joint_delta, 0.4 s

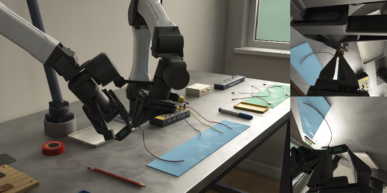R joints 49 -3 129 21 61 -97, 275 13 69, -5 68 -73, -44 -68 -59, 45. L joints 32 12 106 68 74 93, 271 65 80, -21 -19 -96, -87 47 10, 8. Camera 920 -605 417, -65 71 -27, 74 67 0

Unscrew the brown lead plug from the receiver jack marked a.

R500500500500500500490 L500485521465500465506
